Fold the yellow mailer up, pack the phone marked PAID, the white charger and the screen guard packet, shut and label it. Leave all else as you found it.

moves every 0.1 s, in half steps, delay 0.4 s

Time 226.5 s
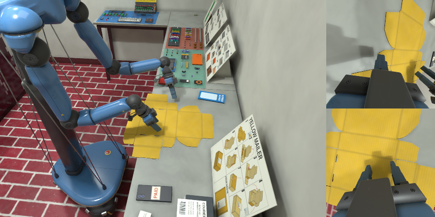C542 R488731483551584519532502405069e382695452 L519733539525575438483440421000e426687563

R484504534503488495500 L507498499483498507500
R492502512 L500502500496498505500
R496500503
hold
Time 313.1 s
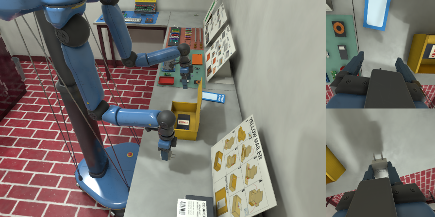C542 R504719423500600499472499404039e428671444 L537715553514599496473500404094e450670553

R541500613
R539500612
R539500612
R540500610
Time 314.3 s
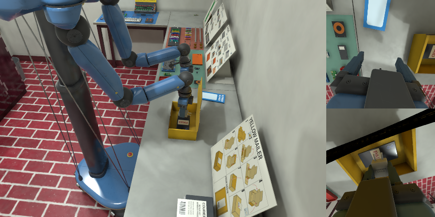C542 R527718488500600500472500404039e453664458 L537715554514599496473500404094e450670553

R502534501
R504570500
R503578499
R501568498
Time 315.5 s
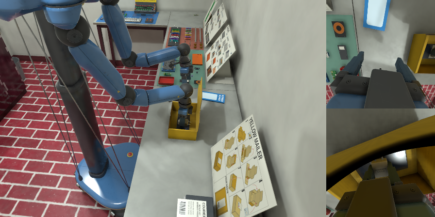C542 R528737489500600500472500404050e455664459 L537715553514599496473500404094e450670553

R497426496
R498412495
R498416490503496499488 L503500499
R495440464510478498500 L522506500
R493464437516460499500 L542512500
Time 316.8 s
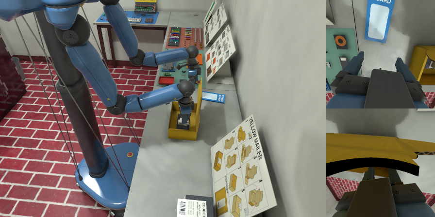C542 R526710467504598521522520404040e445668447 L552719553514599496473500404094e465665554

R519448447505444467500 L551516500
R526456455504442469500 L547514500
R539468465505440471500 L529508500
R544478477506442478500
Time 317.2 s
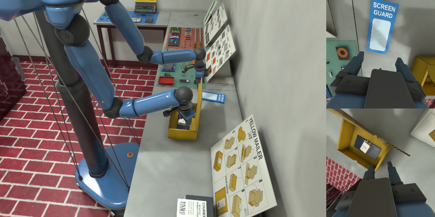C542 R527699453514593534562518424040e444668442 L563723554514599496473500404094e477660554

R531488486504462487500
R513494495501484494500
R502498501 L498498499
hold
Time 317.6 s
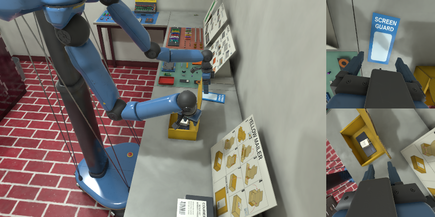C542 R535691444517588545591504459040e454665437 L571725554514599496473500404094e484656554

hold
hold
L502538501
L501574503501500503500
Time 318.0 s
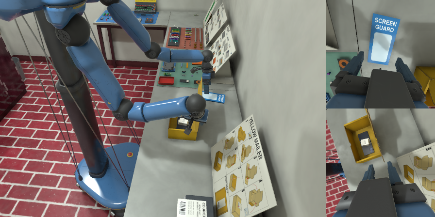C542 R538689443515587548596500471040e456664436 L571725554514599496473500404094e484656554

L499568502
L500544500
L500526500
L500514500
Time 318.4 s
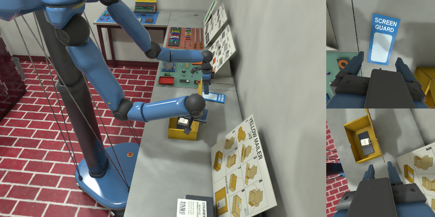C542 R538690443515587548596500471040e456664436 L571731554513599496473500404094e486654554

L500506500
hold
hold
L500498500500500500460
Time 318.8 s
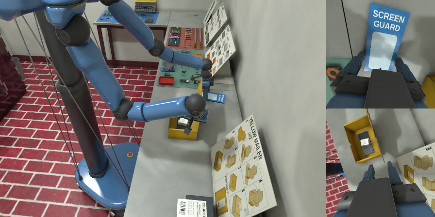C542 R538690443515587548596500470040e456664436 L571740554513599496473500404094e490652554

L500498500500500500460
L497500501500500500460
L497500501500500500460
L500500500500500500490
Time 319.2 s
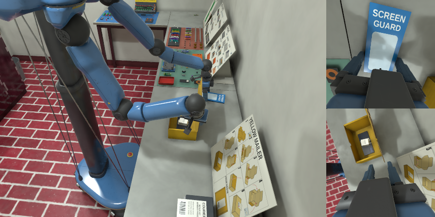C542 R538690443515587548596500470040e456664436 L571741554513599496473500404094e490652554

L500500500500500500490
L500500500500500500490
hold
hold
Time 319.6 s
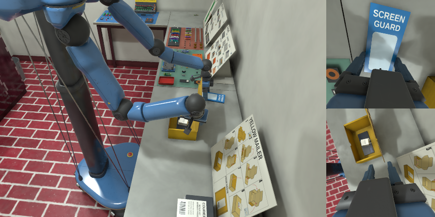C542 R538690443515587548596500470040e456664436 L571741554513599496473500404084e490652554

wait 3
L492462512500510500500
L480426524500522500500
L463420535500540500500
L448434544500560500500
L438452541499576502500
L433466532501584503500
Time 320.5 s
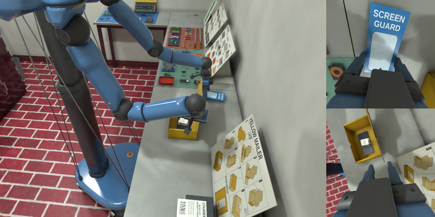C542 R538690443515587548596500471040e456664436 L569733556513599495465500406084e484656555

L429474519500586500500
L426478506500586500500
L423482481499584502500
L419488452501578503500
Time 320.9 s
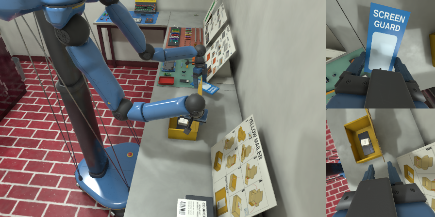C542 R537689443515587548596500471040e456664436 L557721565509599490422500437084e473662559

L426494427502560501500
L444496409500538500500
L465498397497520501500
L482500389
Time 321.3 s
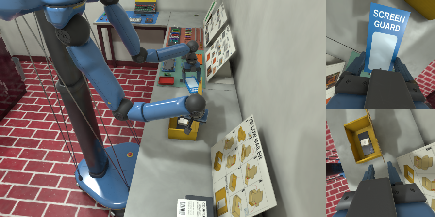C542 R538690443515587548596500471040e456664436 L540718561501599487400500494084e461667557

L488502386
L489500384
L487500383
L487500385
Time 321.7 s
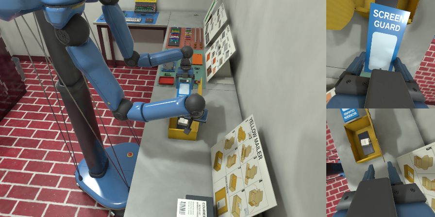C542 R538689443515587548596500470040e456664436 L532717539498599487401500512084e454669551

L488500387
L489500393
L494500426
L497498465
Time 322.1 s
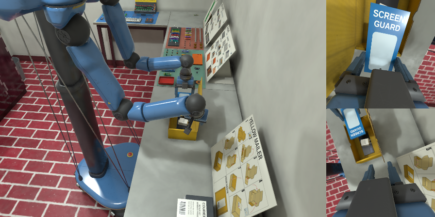C542 R538690443515587547596500471040e456664436 L529718514498599487401500512084e455668546

hold
L499500497
L500500500
hold
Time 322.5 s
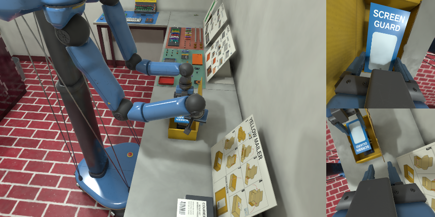C542 R538690443515587548596500470040e456664436 L528718498498599487401500512084e457667541

L500502500
L503528499
L506562501
L505562503
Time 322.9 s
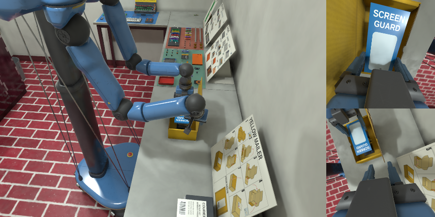C542 R538690443515587548596500471040e456664436 L528718498498599486401500512084e457667541

L504540502
L500524500
L498518499500500500510
L498510499
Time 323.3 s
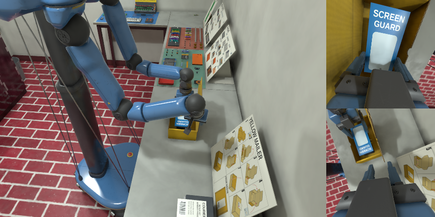C542 R538690443515587548596500470040e456664436 L529728498498599486401500512084e458667541

L500504500
hold
hold
hold
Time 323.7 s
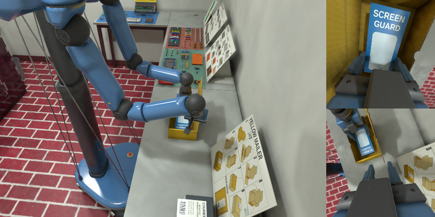C542 R538690443515587548596500470040e456664436 L529732498498599486401500512093e458667541

L499444506
L497398512497494501460
L497412521487462509460
L498448532475430519460
L501464538469416527460
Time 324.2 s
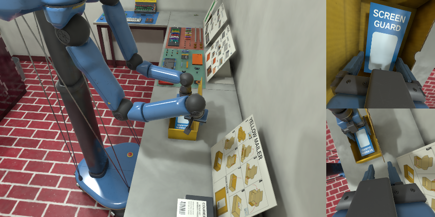C542 R538690443515587548596500470040e456664436 L529731498498599486401499512094e458667541

L502464537469416532460
L504462533470418534468
L507462532468422538500
L508460528468426543500
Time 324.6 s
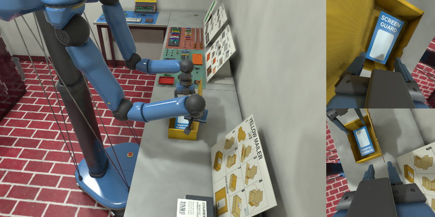C542 R538690443515587548596500471040e456664436 L528714503497596472403490477069e455668546

L514456527469430545500
L516454526469434547500
L519454525467438551500
L521454521467444555500
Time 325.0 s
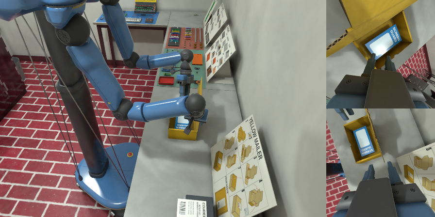C542 R538690443515587548596500471040e456664436 L530706511496585448440456433030e453669551

L524452520468448558500
L524450520467454560500
L523452518465460563500
L525454512464466569500
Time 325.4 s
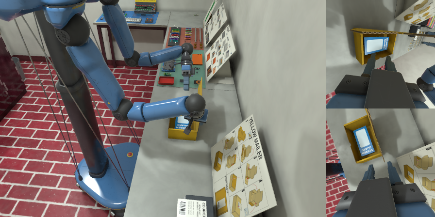C542 R538690443515587548596500470040e456664436 L533696516499568427497427432030e456668554

L529458509464472574500
L532462507466478579500
L531466504465486581500
L526478497472492573500
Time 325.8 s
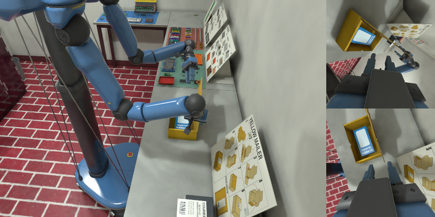C542 R538690443515587548596500470040e456664436 L539685520499546411552424460030e462666558

L522488491479498561500
L521492488481502553500
L520492490484502548500
L512494493490500531500
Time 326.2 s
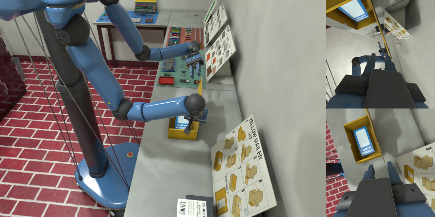C542 R538690443515587548596500470040e456664436 L545677522493518402591461486030e473662561

L505498498497500512500
L500500500
L500498500500500500500
L498500499
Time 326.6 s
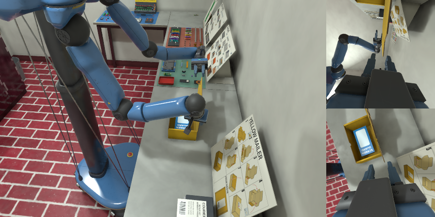C542 R538690443515587548596500470040e456664436 L550676519488501401599497488030e481658562

hold
L500500500
hold
R504510506501500503500 L501500489499500502500
